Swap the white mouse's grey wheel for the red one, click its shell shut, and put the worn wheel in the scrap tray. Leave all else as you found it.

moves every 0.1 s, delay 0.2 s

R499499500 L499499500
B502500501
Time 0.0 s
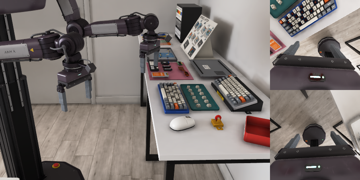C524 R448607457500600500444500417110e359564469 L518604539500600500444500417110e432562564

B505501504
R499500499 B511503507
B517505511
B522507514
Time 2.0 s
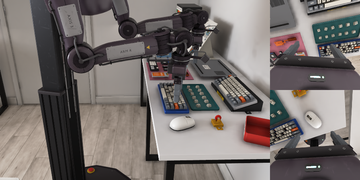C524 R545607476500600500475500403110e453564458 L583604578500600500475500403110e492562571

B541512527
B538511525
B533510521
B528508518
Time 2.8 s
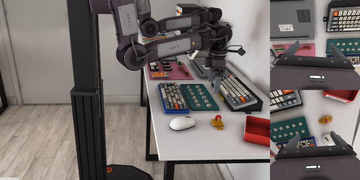C524 R582607494500600500489500401110e496564463 L606604600500600500489500401110e517562581

hold
hold
R497500498500499500463
R499499499500500500500
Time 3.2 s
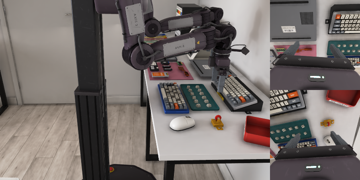C524 R586607496500600500490500400110e501564464 L608604602500600500490500400110e520562583

hold
hold
hold
hold
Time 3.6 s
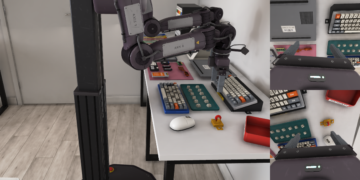C524 R585607496500600500490500400110e501564465 L608604602500600500490500400110e521562583

hold
R493512496
R488525493500499500500
R481529488500496500500
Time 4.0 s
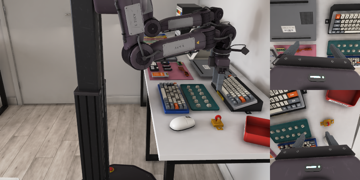C524 R585608496500600500490500400073e501564464 L608604602500600500490500400110e521562583

R475526485500491500500
R471520482500486499500
R471512482501483499500
R470507482500482500500
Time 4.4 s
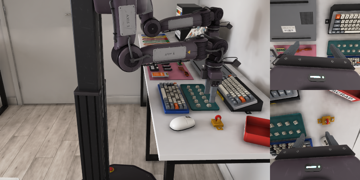C524 R576620490499600500500500400073e492565463 L608604602500600500490500400110e520562583

R470505481500481500500
R470505481500481500500
R472507483500482500500
R477511486500486500500
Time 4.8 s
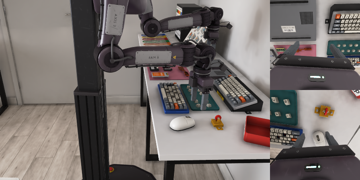C524 R563623483500600500528500404073e477564459 L608604602500600500490500400110e521562583

R483513490500491500500
R491509494500496500500
R497503498
R499500500500500500500
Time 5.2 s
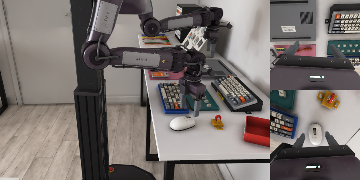C524 R554628478500600500546500411073e467561458 L608604602500600500490500400110e521562583

hold
hold
hold
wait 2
R499499499
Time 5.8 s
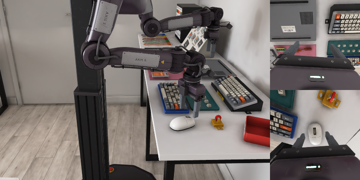C524 R554628477500600500546500411073e466561458 L608604602500600500490500400110e521562583

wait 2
R498512501
R497525502500501500500
R497528501
R499525500
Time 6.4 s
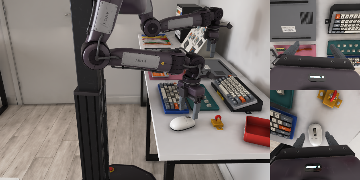C524 R554632478500600500546500411073e467561458 L608604602500600500490500400110e521562583

R499519499
R499511500
R499505500
hold
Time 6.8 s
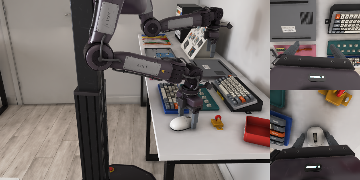C524 R554642478500600500545500411073e469562457 L608604602500600500490500400110e521562583

hold
hold
R499498500
R499495500
hold
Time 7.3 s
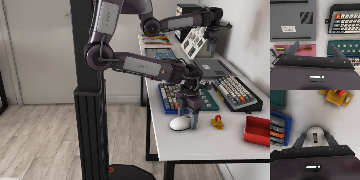C524 R554642478500600500545500411073e469562457 L608604602500600500491500400110e521562583

R499498499
hold
hold
hold
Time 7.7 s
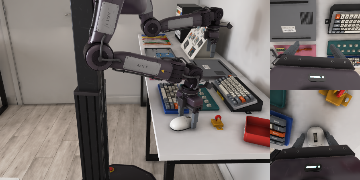C524 R554641478500600500545500411073e469562457 L608604602500600500491500400110e521562583

R499499500500500500474
hold
R499500499
hold
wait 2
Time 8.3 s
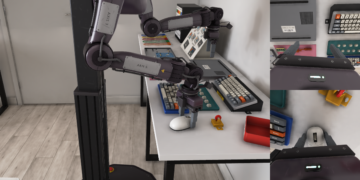C524 R554641478500600500545500411061e469562457 L608604602500600500490500400110e521562583

hold
hold
R499500500500500500510
R499500500500500500506
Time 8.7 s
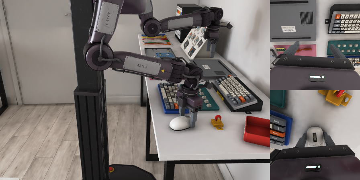C524 R554641478500600500545500411059e469562457 L608604602500600500490500400110e521562583

hold
hold
hold
hold
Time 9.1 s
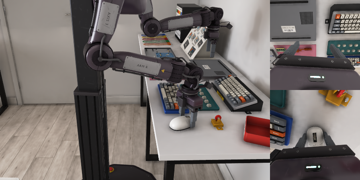C524 R554641478500600500545500411059e469562457 L608604602500600500490500400110e521562583

hold
hold
R499499499500500500482
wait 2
R499501500
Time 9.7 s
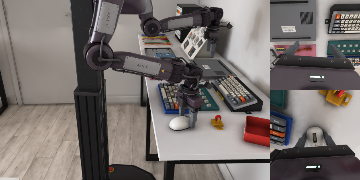C524 R554641478500600500545500411061e469562457 L608604602500600500490500400110e521562583

hold
hold
R499500500500500500508
R499496499
R499489499
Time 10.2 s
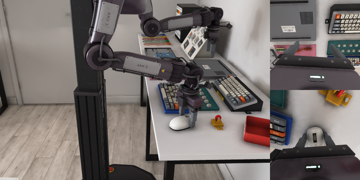C524 R554641478500600500545500411059e469562457 L608604602500600500490500400110e521562583

R500480499
R501474496
R508479482
R516488468500500500508
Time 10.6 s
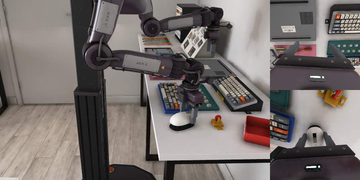C524 R554635478500600500545500411060e468561457 L608604602500600500490500400110e521562583

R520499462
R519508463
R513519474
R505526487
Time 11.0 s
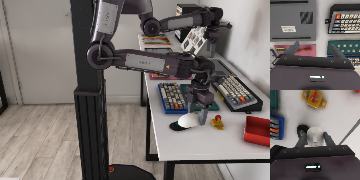C524 R561631464499600500545501411060e470562462 L608604602500600500491500400110e521562583

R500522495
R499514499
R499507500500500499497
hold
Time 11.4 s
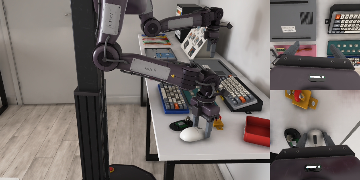C524 R563641459499600500545500411058e476563461 L608604602500600500490500400110e521562583

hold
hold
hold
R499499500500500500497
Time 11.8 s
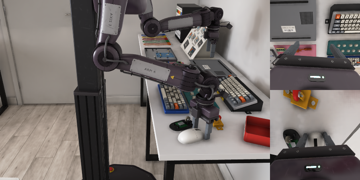C524 R563642459500600500545500411056e476564461 L608604602500600500490500400110e521562583

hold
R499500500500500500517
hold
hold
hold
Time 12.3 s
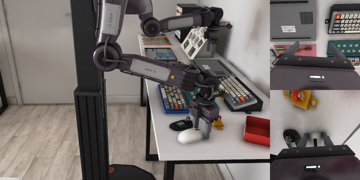C524 R563642459500600500545500411053e476564461 L608604602500600500490500400110e521562583

hold
hold
R499497499
R499486499
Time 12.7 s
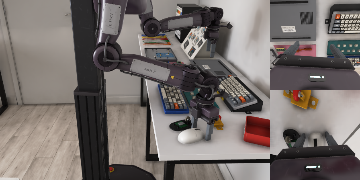C524 R563642459500600500545500411070e476564461 L608604602500600500490500400110e521562583

R498475502
R493471511
R487472523
R482480534500499500500
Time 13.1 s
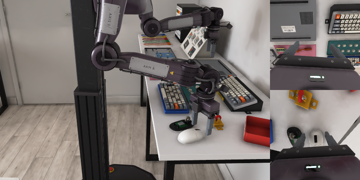C524 R563635460500600500545500411070e474563462 L608604602500600500490500400110e521562583

R479490538
R482499531500499500500
R488504521
R494504511
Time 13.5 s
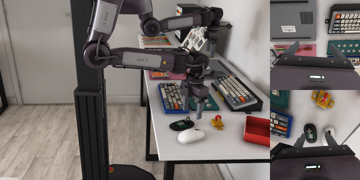C524 R555628475500600500546500411070e467561459 L608604602500600500490500400110e521562583

hold
hold
hold
hold
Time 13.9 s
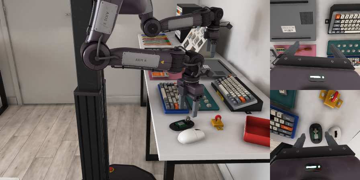C524 R554629479500600500546500411070e466561456 L608604602500600500490500400110e521562583

R499506499500500500460
R500512499500500500460
R500513499500500500460
R499511499
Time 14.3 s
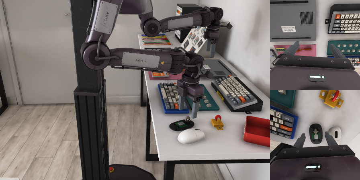C524 R554631479500600500547500411070e467561457 L608604602500600500490500400110e521562583

R499506499
R499501499500500500467
hold
hold
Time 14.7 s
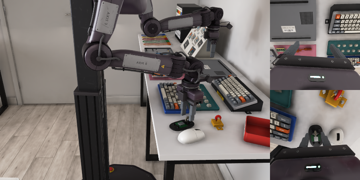C524 R554635478500600500546500411034e468561456 L608604602500600500490500400110e521562583

hold
hold
hold
hold
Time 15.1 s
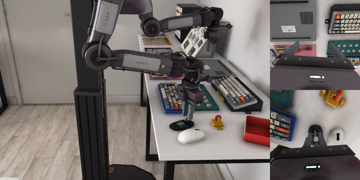C524 R554635478500600500546500411023e468561456 L608604602500600500490500400110e521562583

R499500500500500500484
hold
hold
hold
R499494499
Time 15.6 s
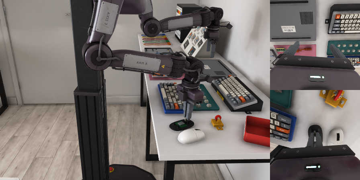C524 R554635479500600500546500411006e468561456 L608604602500600500490500400110e521562583

R500485499500500500497
R509482504501504500500
R525486511501510500500
R534498514500514500507
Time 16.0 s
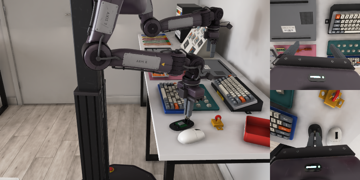C524 R554631479500600500546500411006e467561457 L608604602500600500490500400110e521562583

R532514513500515500500
R522521509500512499500
R508519504
R500512500
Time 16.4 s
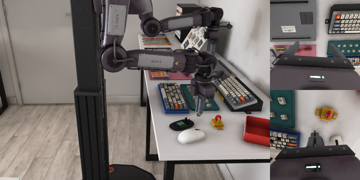C524 R568633484499600500527501404006e480564461 L608604602500600500490500400110e521562583

R498505499
R498501499500500500500
hold
hold
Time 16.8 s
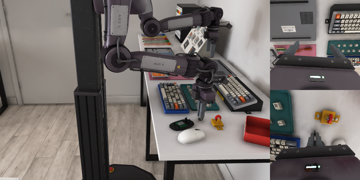C524 R569637485500600500524500403006e483564461 L607604602500600500490500400110e520562583

hold
hold
hold
R499499499500500500518
hold
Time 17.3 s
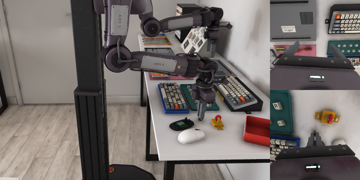C524 R569637485500600500524500403006e483564461 L608604602500600500490500400110e521562583

hold
hold
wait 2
R499498500
R499490500
